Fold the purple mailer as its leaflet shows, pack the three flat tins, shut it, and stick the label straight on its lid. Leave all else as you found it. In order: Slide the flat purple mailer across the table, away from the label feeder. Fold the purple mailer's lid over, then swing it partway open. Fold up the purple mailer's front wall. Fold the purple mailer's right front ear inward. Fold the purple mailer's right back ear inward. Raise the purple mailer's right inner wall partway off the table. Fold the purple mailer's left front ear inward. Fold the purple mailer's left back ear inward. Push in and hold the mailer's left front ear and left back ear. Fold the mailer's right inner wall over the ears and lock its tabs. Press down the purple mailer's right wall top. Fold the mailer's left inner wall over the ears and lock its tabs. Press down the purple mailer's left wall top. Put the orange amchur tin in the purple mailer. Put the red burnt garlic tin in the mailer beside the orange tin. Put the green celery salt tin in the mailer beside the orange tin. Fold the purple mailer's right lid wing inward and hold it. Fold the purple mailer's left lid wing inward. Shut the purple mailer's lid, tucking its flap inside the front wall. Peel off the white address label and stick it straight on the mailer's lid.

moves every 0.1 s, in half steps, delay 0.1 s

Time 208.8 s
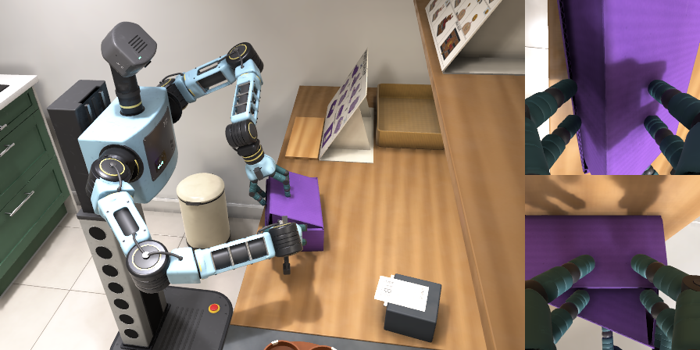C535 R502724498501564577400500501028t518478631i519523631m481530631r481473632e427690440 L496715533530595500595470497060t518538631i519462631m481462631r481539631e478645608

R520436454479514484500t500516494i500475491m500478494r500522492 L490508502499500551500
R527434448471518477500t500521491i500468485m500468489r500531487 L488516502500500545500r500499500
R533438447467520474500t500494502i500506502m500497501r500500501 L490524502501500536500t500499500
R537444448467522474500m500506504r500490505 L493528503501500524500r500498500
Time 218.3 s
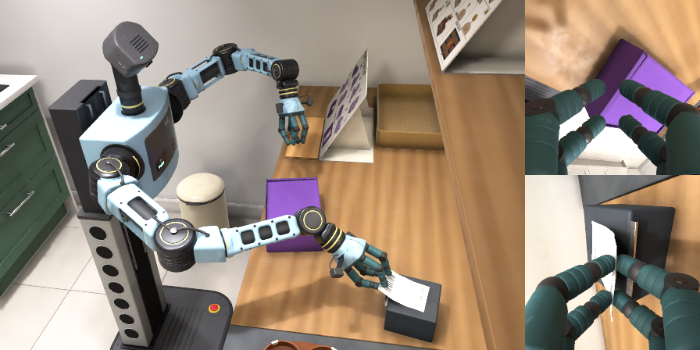C535 R558715449576557470447582521000t518496631i519509631m481505631r481493631e441682449 L514701581511587452549453426011t518513631i519486631m481486631r481514631e459663665

R499400504500498500500t500503499e506456499 L511496408479534477500e536500467
R487396519 L511496406479536475500e538498462
R464416547500494500500 L513496406479536475500e539504460
R442446578500490500500 L509496409479536475500
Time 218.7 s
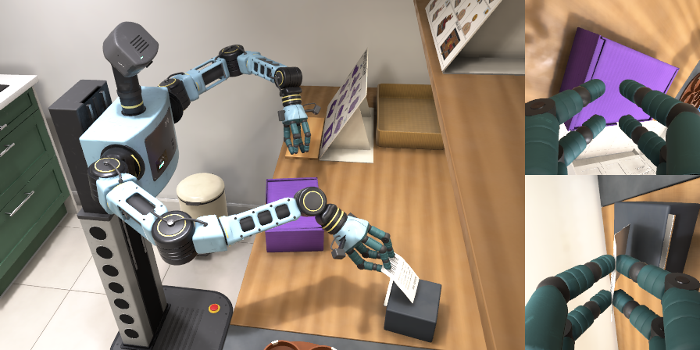C535 R557699452576557471446582520000t518496631i519509630m481506631r481493631e441676448 L516700566510580441527441424011t518513631i519486631m481486631r481514631e464663660

R426474602500486500500 L509496421482530479500
R419490611500484500500 L507496438484524483500
R418498617500484500500 L503496463
R416500618500484500500 L501498482495508493500
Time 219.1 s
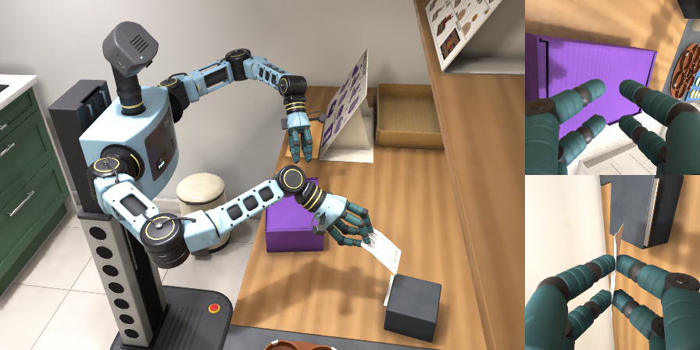C535 R545696469579557477445582516000t518496631i519509630m481506631r481493631e436675443 L518700555508574433510433427011t518513631i519486631m481486631r481514631e469665654

R417500620500486500500 L499498494497502496500
R417502620502484502500
R416502618502484502500
R416502618502484502500e512500510
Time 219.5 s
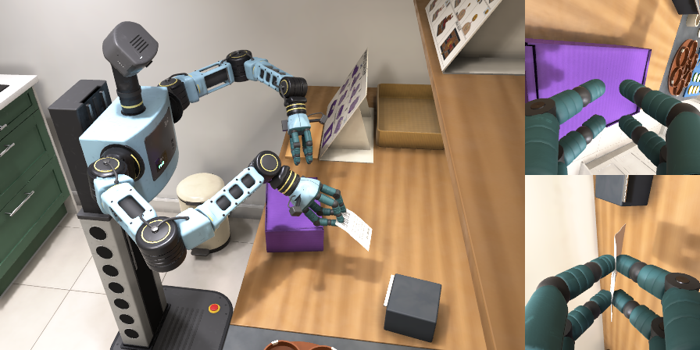C535 R532696488581557483445582511000t518496631i519509630m481506631r481493631e435676443 L518700554509573432508432427011t518513631i519486631m481486631r481514631e470665654

R416502618500484500500e519500515
R416502618500484500500e527500523
R417502620500484500500e534500530
R418500617500486502500
